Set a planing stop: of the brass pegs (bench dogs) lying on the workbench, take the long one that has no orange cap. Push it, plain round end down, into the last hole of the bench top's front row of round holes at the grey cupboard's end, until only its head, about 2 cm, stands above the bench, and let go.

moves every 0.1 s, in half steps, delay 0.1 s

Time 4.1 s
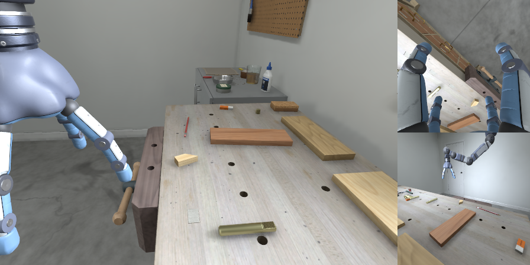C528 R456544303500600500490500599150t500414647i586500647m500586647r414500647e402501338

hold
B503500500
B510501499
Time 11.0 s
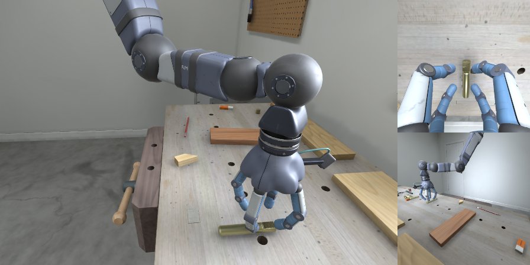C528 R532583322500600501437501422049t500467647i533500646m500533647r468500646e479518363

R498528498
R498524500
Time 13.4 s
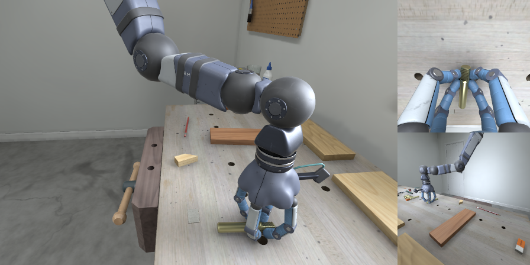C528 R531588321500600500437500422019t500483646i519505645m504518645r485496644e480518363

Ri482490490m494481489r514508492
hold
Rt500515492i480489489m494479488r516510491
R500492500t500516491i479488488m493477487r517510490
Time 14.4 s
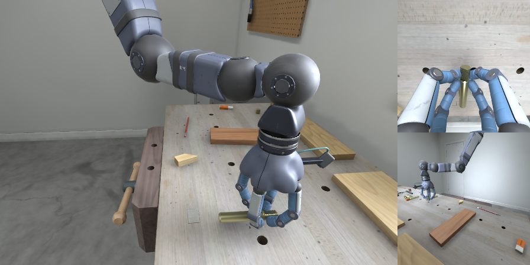C528 R533578323503600498438500421019t500483645i519504645m504518645r485497644e477520365

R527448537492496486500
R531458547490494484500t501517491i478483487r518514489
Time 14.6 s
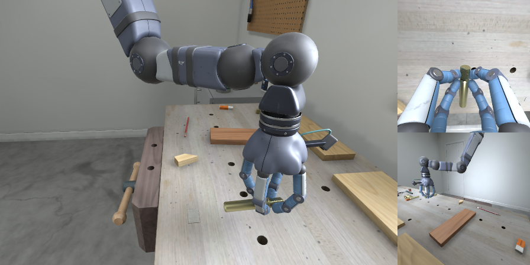C528 R535574325506600496439500421019t500483645i519504645m504518645r485497644e477520366

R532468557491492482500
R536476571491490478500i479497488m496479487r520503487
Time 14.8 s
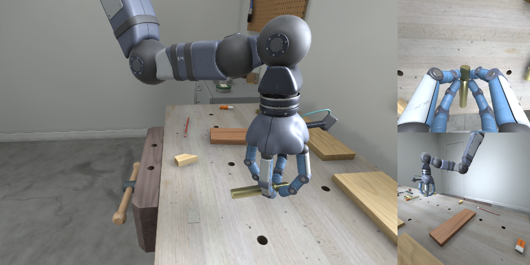C528 R539568331514599491441501419001t500491642i511496641m501509640r490503641e474523372

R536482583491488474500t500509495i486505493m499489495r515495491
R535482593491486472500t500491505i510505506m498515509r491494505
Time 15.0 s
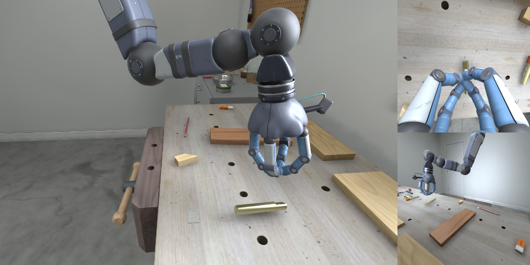C528 R543565339523597488445503417000t500492641i510496640m502504637r491505641e470525377

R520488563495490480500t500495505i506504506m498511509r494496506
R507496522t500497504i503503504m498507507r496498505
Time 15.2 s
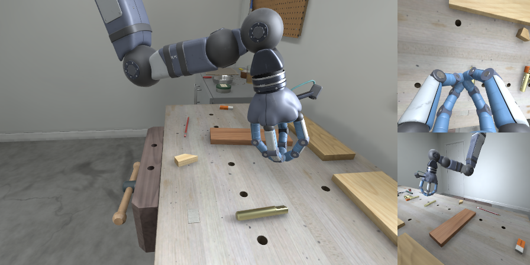C528 R547563349533594487450505414005t500489644i514499644m501510642r488501643e466526380

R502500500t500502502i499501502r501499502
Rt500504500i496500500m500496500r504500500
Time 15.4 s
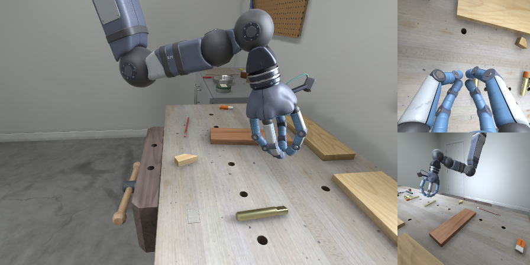C528 R547563350535593487450506414012t500487646i516500646m500514646r485500646e466526380

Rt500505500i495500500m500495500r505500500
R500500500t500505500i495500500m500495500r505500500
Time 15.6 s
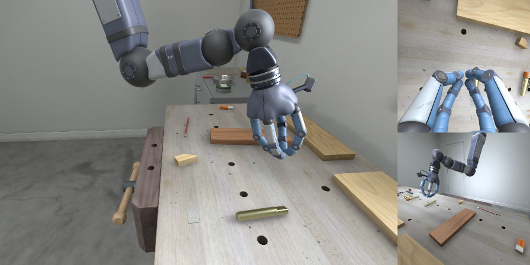C528 R547563350535593487450506414008t500489647i515500647m500513647r487500647e466526380

Rt500499500i499500500m500501500r499500500
R498502492500500504500t500493500i504500500m500505500r495500500
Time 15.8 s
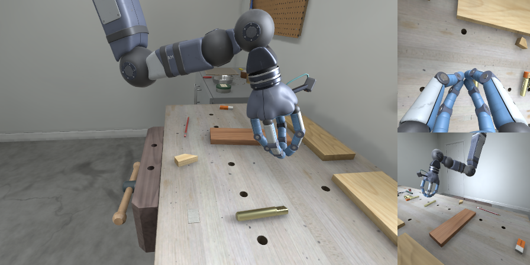C528 R547563350535593487450506414002t500492647i512500647m500510647r489500647e466526380

R495506480502500510500t500489499i507500499m500509499r492500499
R491512464505500518500t500488500i510500500m500511500r490500500
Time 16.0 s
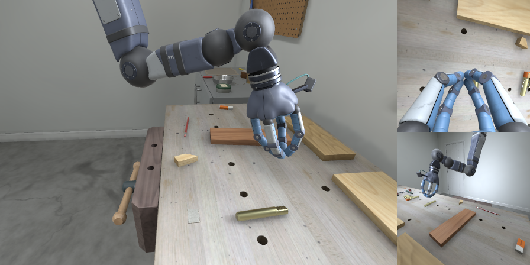C528 R547564349532594487450505414010t500487647i513500647m500513647r487500647e468526379

R487520452507500526500t500489500i511500500m500512500r489500500
R486530448509500528500t500489500i512500500m500512500r488500500
